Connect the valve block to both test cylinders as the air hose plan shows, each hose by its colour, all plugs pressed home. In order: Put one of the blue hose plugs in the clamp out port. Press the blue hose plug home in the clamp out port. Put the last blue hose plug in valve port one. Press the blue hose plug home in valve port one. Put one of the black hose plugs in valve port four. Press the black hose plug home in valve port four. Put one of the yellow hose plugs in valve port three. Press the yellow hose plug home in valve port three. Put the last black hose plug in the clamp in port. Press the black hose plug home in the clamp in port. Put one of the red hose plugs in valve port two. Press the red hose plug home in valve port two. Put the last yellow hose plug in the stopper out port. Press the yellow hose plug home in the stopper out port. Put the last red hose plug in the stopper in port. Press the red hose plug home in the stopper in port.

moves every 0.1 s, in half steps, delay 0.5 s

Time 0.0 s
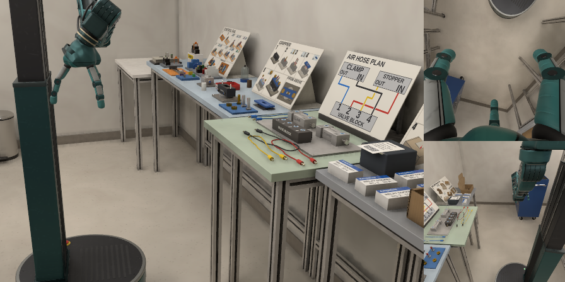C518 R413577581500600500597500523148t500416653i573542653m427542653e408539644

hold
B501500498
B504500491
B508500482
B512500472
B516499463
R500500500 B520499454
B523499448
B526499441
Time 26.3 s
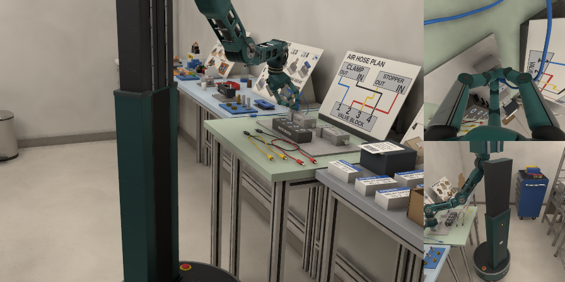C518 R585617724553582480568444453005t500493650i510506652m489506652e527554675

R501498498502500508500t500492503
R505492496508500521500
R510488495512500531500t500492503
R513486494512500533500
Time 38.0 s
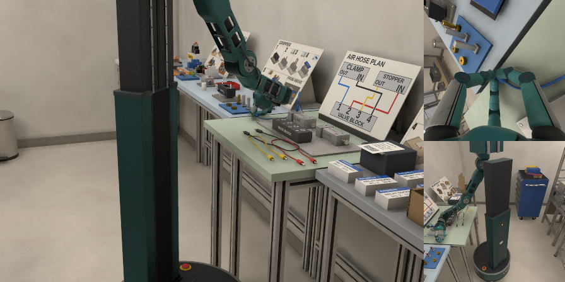C518 R549628744474572564527569433004t500493648i510506650m489506650e526563659

R498504499t500516488m532481470
Rt500511491i468482471
Rt500509493
hold
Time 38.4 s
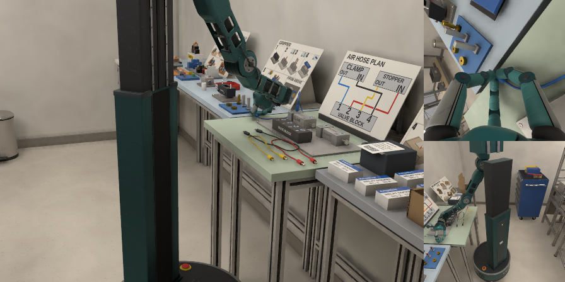C518 R549628744474572564527569433003t500495647i510506650m489506650e526563659

hold
R498502499
hold
R498500499
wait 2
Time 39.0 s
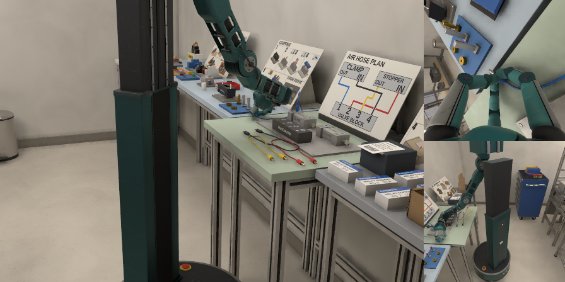C518 R549628744474572564527569433001t500502642i510506650m489506650e526563659

hold
hold
hold
hold
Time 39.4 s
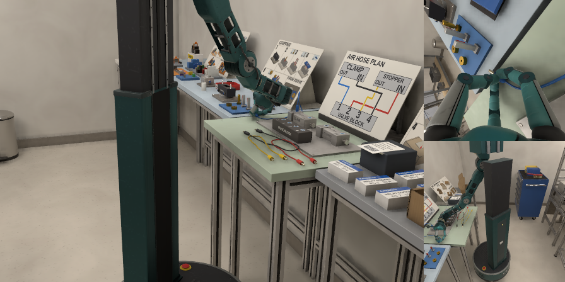C518 R549628744474572564528569433001t500502642i510506650m489506650e526563659

R499494502
R499486502
R500472500
R500466500
R501474498489498495500
R504482498477494491500
R512484484464492485500
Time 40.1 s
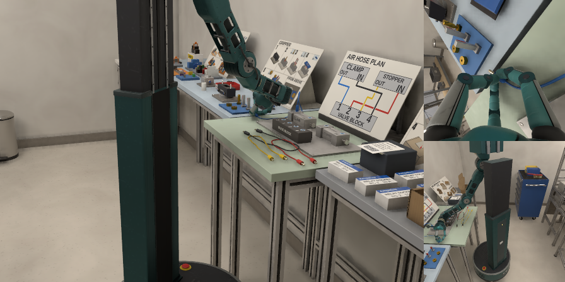C518 R548627744474572564527569433001t500502642i510506650m489506650e526564658

R521480466455492482500
R529474448451492480500
R532472435450492479500
R533472431450492479500
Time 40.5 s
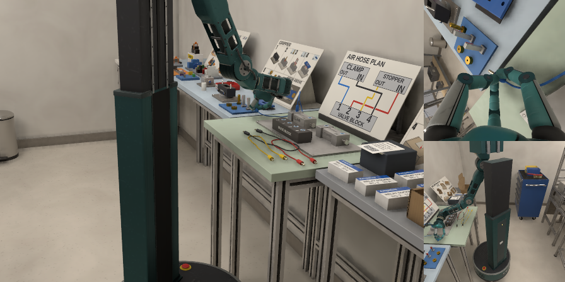C518 R549622743475576560530565430001t500502642i510506650m489506650e522566656

R530472432449492476500
R528474435450492474500
R526476438450494474500
R525478440451494473500
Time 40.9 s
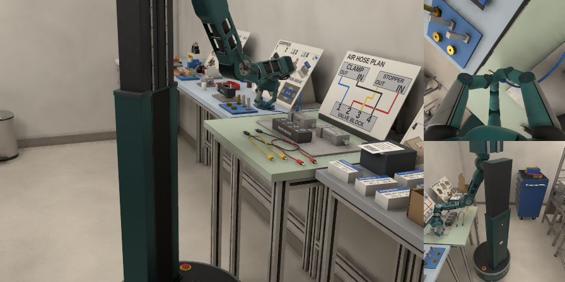C518 R554618735484593532541536416001t500502642i510506650m490506650e522566657

R523482444452496471500
R519490441451498473500
R516498442451498473500
R514506443451500473500
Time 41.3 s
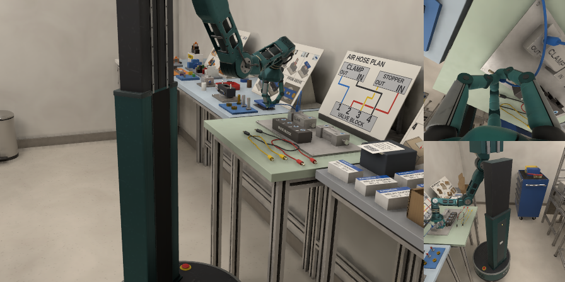C518 R561612719501600497548497412000t500502642i510506650m490506650e523564659

R511512448453500474500
R506514459458500477500
R503514476466500482500
R500512488478500486500
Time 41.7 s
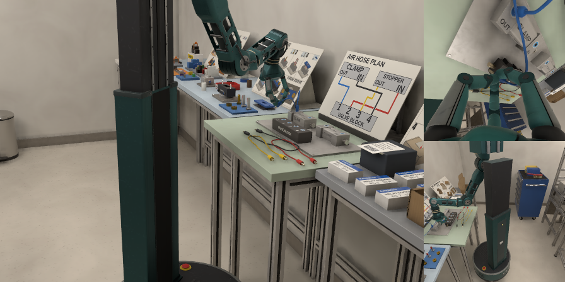C518 R566609706520591463545458421000t500502642i510506650m490506650e521563663

R499510497486500492500
R498506499493500496500
R500502500
hold
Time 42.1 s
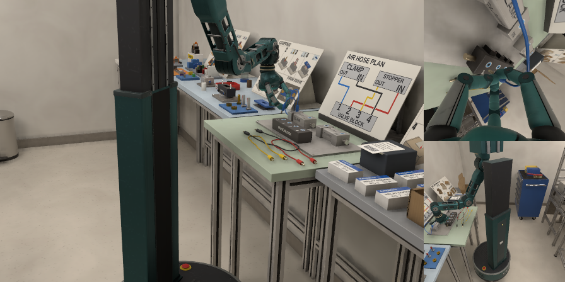C518 R569611695536568436533426441000t500502642i510506650m490506650e517563667

hold
R501506498493500489500
R499514497483500478500
R498518496480500476500
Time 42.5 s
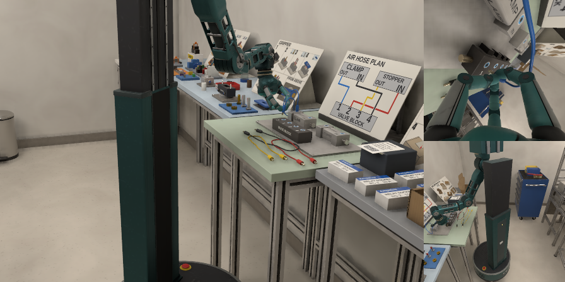C518 R569612694538562431530421446000t500502642i510506650m490506650e517562669

R499516497481500477500
R499512497488500486500
R501508498
R500508500
R500510500
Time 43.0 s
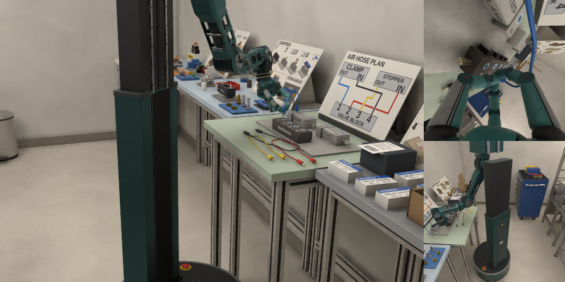C518 R569614694543555428524416451000t500502642i510506650m490506650e516562670

R500510500
R500508500
R500506500
hold
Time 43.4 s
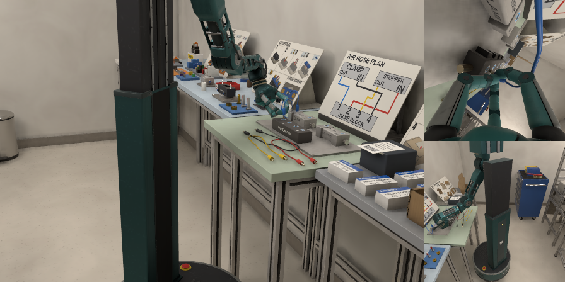C518 R569616693548543423514410459000t500502642i510506650m490506650e515560673

hold
R500502500514500508500
R500500500527500517500
R500500500532500520500
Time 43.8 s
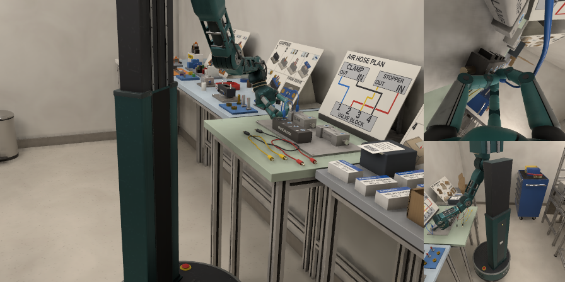C518 R569618693548543423514410459001t500502642i510506650m489506650e515560674

R502500501532500520500t500511492i467481470m534480469
R501502503526500518500
R501504503518498513500
hold
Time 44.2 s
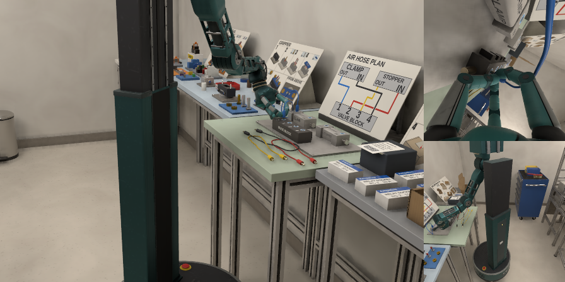C518 R569618693547546425516412456001t500502642i510506650m489506650e515561672

Rt500511492
R502500501500500500500
hold
Ri466481470m535480469
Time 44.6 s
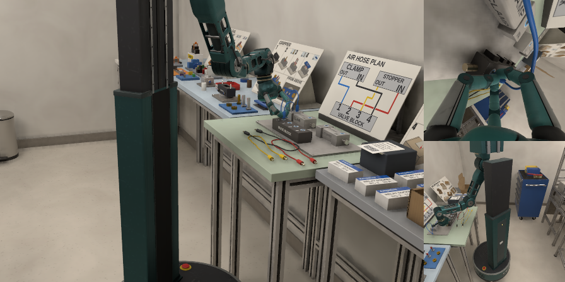C518 R569618693539567437527426438001t500502642i510506650m489506650e515565664

hold
hold
Rt500512491i466480469m535480468
Rt500508494i470483475m531482474
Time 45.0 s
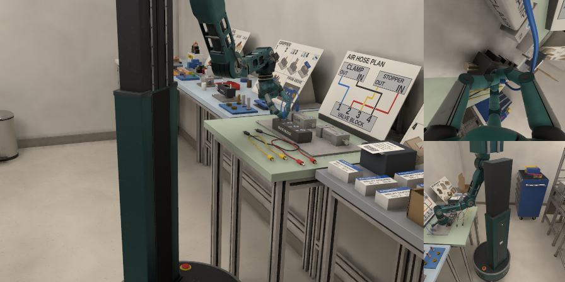C518 R569618693538569439529428437001t500503643i510506650m489506650e515566663

Rt500496502i484491490m517490489
Rt500484508i499500500m501500500
Rt500482509i504502502m496502502
R502496497514500508500i505503502
R505488491532500520500t500491504m496502502
R508484486542500528500t500491504i504502502m497502501
R509482485545500530500t500493503i501501501
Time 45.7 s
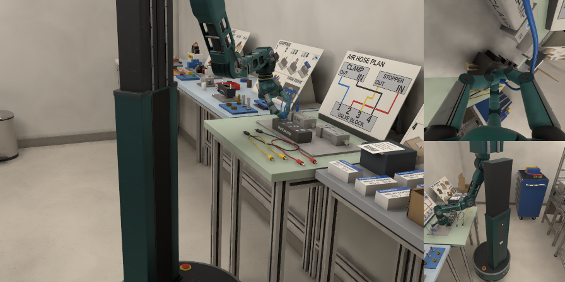C518 R569618694538569439529428437000t500501644i510506651m489506651e515566663

R508482486546500528500t500497501
R507482488546500528500t500501500m501500500
R507482488546500528500t500502499m501499499
R507482488544500527500
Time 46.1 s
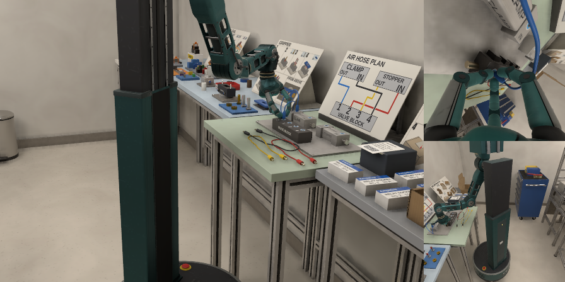C518 R569616693531581450535441427014t500486652i514508652m486508653e516567657

R505488491531500521500i500500499
R503494495
R501498498503500502500
hold
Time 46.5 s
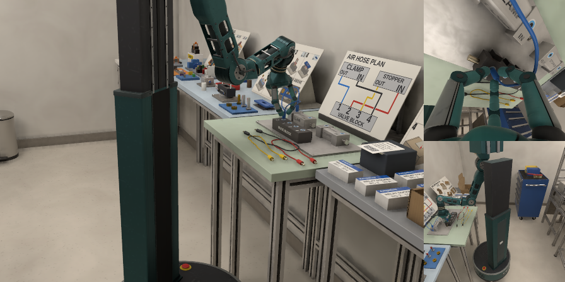C518 R570613692513597480544477413018t500482653i514508653m485509653e520569649

Ri501501501
Rt500505500i497498501m504498500
hold
Rt500505500i496498500m504498500
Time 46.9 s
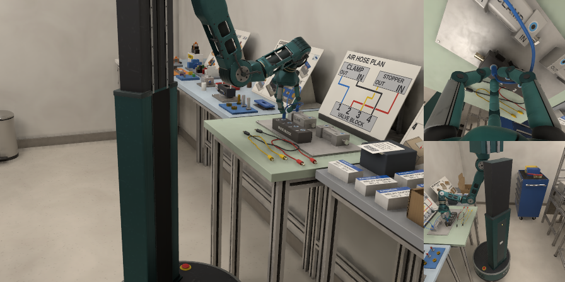C518 R571611691501600499545498411016t500484653i513508652m486508652e522569646

Rt500505500i495497500m504498500
Rt500505500i495497500m504498500
Rt500505500m504498500
Rt500501499i499499499m501499499
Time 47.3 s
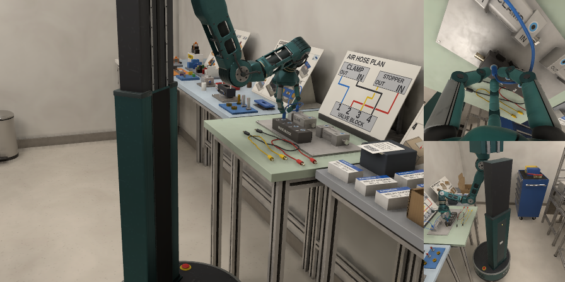C518 R571611691501600499545499411013t500486653i513507653m487508652e522569645

Rt500507496i491495495m509495495
Rt500508496i490494495
hold
Ri491495495
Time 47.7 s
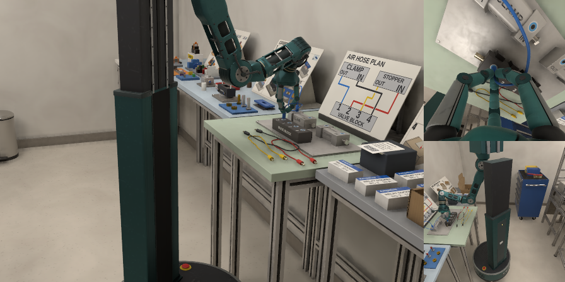C518 R571611691501600499545499411004t500491653i508505653m490506653e522569645

R500500500
R500504500
R500514500
R499522502
R497528501
R498528499
R500522500
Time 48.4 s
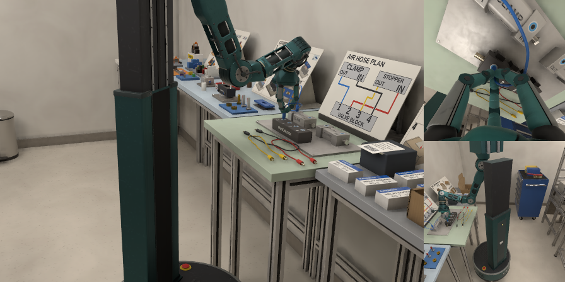C518 R571611691501600499545499411001t500492653i507504653m491505653e522569645

R500516500
R500508500
R500502500
R500498500
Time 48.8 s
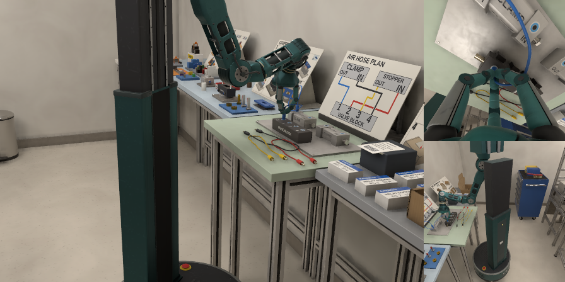C518 R571613691502600499545499411001t500493653i507504653m491505652e521569645

R500496500
hold
hold
hold
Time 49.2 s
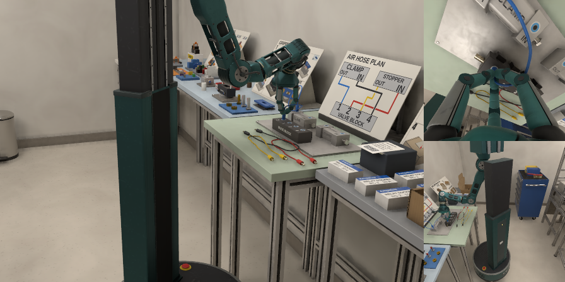C518 R571612691502600499545499411001t500493652i507504653m491505652e521569645

Rt500505497i493496496m507496496
Rt500498499i500500498m501499498
Rt500490500i508505500m494503500
Rt500487500i510506500m492505500
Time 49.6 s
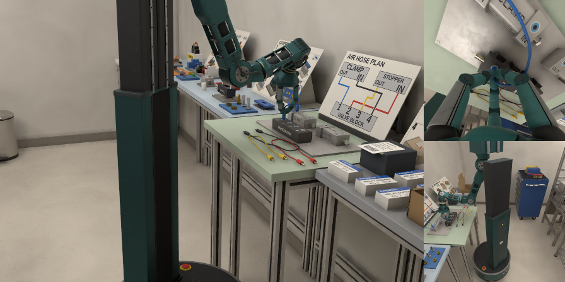C518 R571612691501600499545499411001t500493653i507504653m491505653e521569645

Ri511506500m491505500
Ri509505500m495503500
Ri507504500
R501500498
R501496498
R501488498
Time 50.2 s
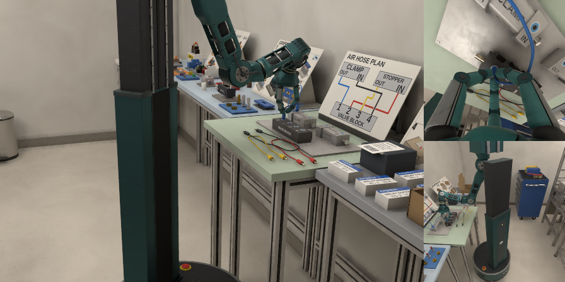C518 R571612691501600499545499411016t500483652i513508652m486508652e521569645

R495474501i500500501
R484460504
R473456507i499499501
R465458507
